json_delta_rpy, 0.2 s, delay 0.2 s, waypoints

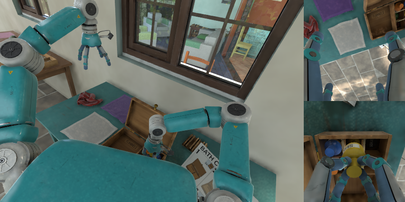R 312 -69 153, 0 1 -100, -35 94 1, 19, tips 0 -17 123, 16 0 123, 0 16 123, -16 0 123. L 500 282 506, 0 0 -100, 0 -100 0, 126, tips 0 73 123, 73 0 123, 0 -73 123, -73 0 123. Base. Camera -104 -91 811, 78 10 -61, 20 -97 10

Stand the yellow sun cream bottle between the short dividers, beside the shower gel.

{"right": {"position": {"x": 0.7, "y": -0.8, "z": -6.5}, "rotation": {"roll": -0.2, "pitch": 0.0, "yaw": -0.6}, "grip": 0.04, "thumb": {"thumb_x": -1.0, "thumb_y": 14.9, "thumb_z": -7.7}, "index": {"index_x": -20.0, "index_y": 2.0, "index_z": -11.1}, "middle": {"middle_x": -4.0, "middle_y": -21.1, "middle_z": -11.9}, "ring": {"ring_x": 17.0, "ring_y": 2.0, "ring_z": -9.0}}, "left": {"position": {"x": 0.2, "y": -0.1, "z": 0.1}, "rotation": {"roll": 0.0, "pitch": -0.2, "yaw": -0.1}}}
